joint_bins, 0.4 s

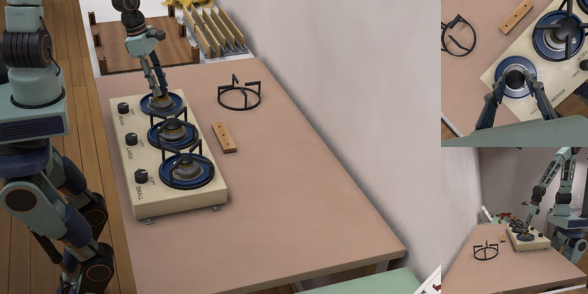R joints -73 20 -51 138 5 18 50, 387 97 137, 27 -15 -95, -49 -87 0, 49. Torso joints 398. Base. Camera 181 -1383 966, 22 78 -59, 96 -26 0

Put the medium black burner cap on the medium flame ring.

134 130 134 128 131 125 125 72 128 128 128 128
